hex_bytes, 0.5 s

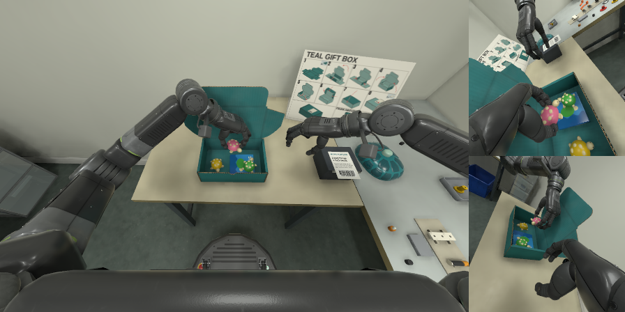R 214 405 318, -15 99 9, -86 -17 49, 53, tips 15 12 124, 24 81 126, 6 81 126, -10 40 66, -21 40 59. L -1 430 350, 0 100 0, -98 0 -21, 42, tips 15 -18 124, 24 -71 125, 7 -79 126, -10 -43 56, -22 -41 51. Base. Head 0 52. Camera 557, 0 82 57, 100 0 0

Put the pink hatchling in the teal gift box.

8008008008008008007198008008008008008008008008008008008008008008007D1840A91800800800B82800800800800800800800800800800800800800800800800800800800800
